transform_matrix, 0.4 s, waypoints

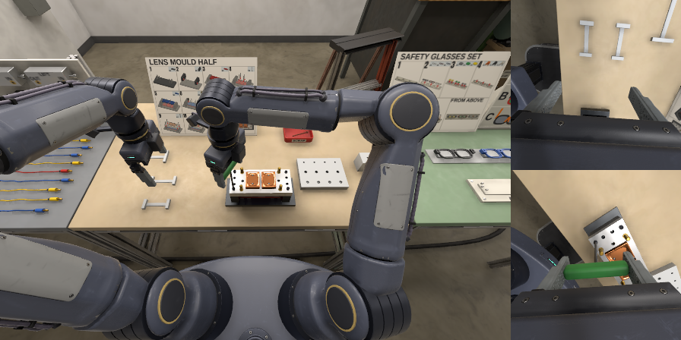R 369 70 187, 0 0 -100, 89 -45 0, 83. L 388 278 188, 0 0 -100, 100 0 0, 106. Base. Head 0 55. Camera 45 1 656, 57 0 -82, 0 -100 0
right matrix: 0.450 0.893 -0.004 0.369 0.893 -0.450 -0.003 0.070 -0.005 -0.002 -1.000 0.187; gripper: 0.083
left matrix: -0.002 1.000 -0.004 0.388 1.000 0.002 -0.001 0.278 -0.001 -0.004 -1.000 0.188; gripper: 0.106
base: 0.000 0.000 0.000
head: 0.000 0.961

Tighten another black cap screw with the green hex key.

right matrix: 0.450 0.893 -0.004 0.369 0.893 -0.450 -0.003 0.070 -0.004 -0.002 -1.000 0.181; gripper: 0.070
left matrix: -0.004 1.000 0.001 0.387 1.000 0.004 0.000 0.278 0.000 0.001 -1.000 0.189
